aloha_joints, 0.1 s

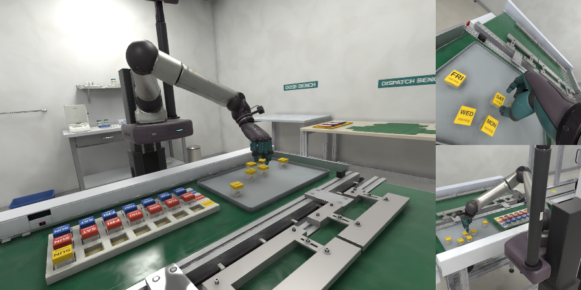R joints 19 70 67 106 -116 65 101, 542 211 63, 0 0 -100, 100 -5 0, 21, tips 15 21 125, 15 72 125, 6 43 74, -10 40 66, -22 39 60. Torso joints 751. Base. Camera 1067 -345 286, -80 56 -21, 59 81 -8
[0.333, 1.220, 1.176, 1.856, -2.029, 1.136, 1.764, 0.22, 0.015, 0.021, 0.125, 0.015, 0.072, 0.125, 0.006, 0.043, 0.074, -0.010, 0.040, 0.066, -0.022, 0.039, 0.060, 0.751, 0.000, 0.000, 0.000]

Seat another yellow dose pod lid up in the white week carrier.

[0.308, 1.225, 1.176, 1.845, -2.028, 1.145, 1.774, 0.22, 0.014, 0.021, 0.125, 0.015, 0.071, 0.125, 0.006, 0.043, 0.074, -0.010, 0.040, 0.065, -0.021, 0.039, 0.060, 0.751, 0.000, 0.000, 0.000]
